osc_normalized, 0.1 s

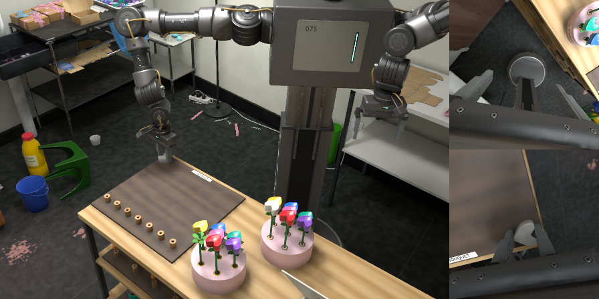R 152 -551 31, 0 0 -100, -63 -77 0, 37. L 365 130 321, 0 0 -100, 0 -100 0, 110. Camera 1430 -232 1043, -80 -6 -60, -7 100 0

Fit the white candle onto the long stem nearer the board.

[0.035, 0.015, 0.090, 0.002, 0.003, 0.027, 0.44, 0.000, 0.000, 0.000, 0.000, 0.000, 0.000, -1.00]
